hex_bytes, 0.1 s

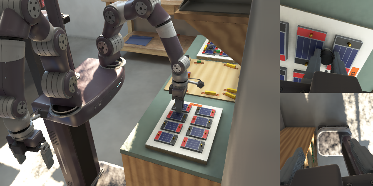R -382 624 571, 1 100 1, -97 0 24, 94. L 133 728 949, 0 100 0, 36 0 93, 24. Base. Camera 782, -4 56 83, 100 7 0

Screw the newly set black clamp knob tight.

8008008008008008000008007FC80280080067295F800800800
